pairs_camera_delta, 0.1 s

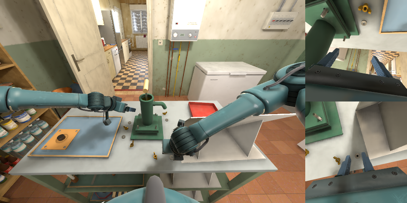R 94 227 468, 2 55 83, 100 1 -3, 33. L -156 36 600, 35 18 92, -90 -23 38, 99. Base. Camera 525, 0 -80 -59

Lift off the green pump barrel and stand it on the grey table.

R: position x=+0 y=+0 z=+0 | L: position x=+11 y=-11 z=-13 rotation rx=+8.0 ry=+14.1 rz=+3.6 | base forward=+0 left=+0 turn_left=+0.0
